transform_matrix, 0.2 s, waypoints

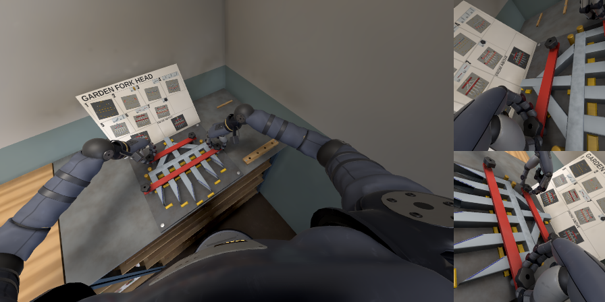R 526 -76 913, 0 0 -100, 41 91 0, 30, tips 15 22 125, 24 68 125, 6 67 126, -10 40 66, -21 39 60. L 539 222 914, 0 0 -100, -88 47 0, 30, tips 15 -24 124, 24 -67 125, 6 -69 125, -10 -40 66, -21 -39 59. Base. Head -14 56. Camera 119 -17 1477, 54 -14 -83, -25 -97 0
right matrix: -0.914 0.405 0.002 0.526 0.405 0.914 -0.002 -0.076 -0.002 -0.001 -1.000 0.913; gripper: 0.030; thumb: 0.015 0.022 0.125; index: 0.024 0.068 0.125; middle: 0.006 0.067 0.126; ring: -0.010 0.040 0.066; little: -0.021 0.039 0.060
left matrix: -0.471 -0.882 -0.003 0.539 -0.882 0.471 0.005 0.222 -0.003 0.004 -1.000 0.914; gripper: 0.030; thumb: 0.015 -0.024 0.124; index: 0.024 -0.067 0.125; middle: 0.006 -0.069 0.125; ring: -0.010 -0.040 0.066; little: -0.021 -0.039 0.059
base: 0.000 0.000 0.000
head: -0.252 0.978

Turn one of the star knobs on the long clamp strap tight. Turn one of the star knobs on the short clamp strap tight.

right matrix: -0.908 0.419 0.002 0.525 0.419 0.908 -0.002 -0.076 -0.002 -0.001 -1.000 0.913; gripper: 0.013; thumb: 0.017 0.041 0.120; index: 0.023 0.058 0.123; middle: 0.006 0.061 0.123; ring: -0.010 0.040 0.064; little: -0.021 0.039 0.058
left matrix: -0.480 -0.877 -0.003 0.539 -0.877 0.480 0.005 0.222 -0.003 0.005 -1.000 0.914; gripper: 0.011; thumb: 0.018 -0.050 0.116; index: 0.022 -0.055 0.122; middle: 0.006 -0.058 0.121; ring: -0.010 -0.040 0.064; little: -0.021 -0.039 0.057
base: 0.000 0.000 -0.001
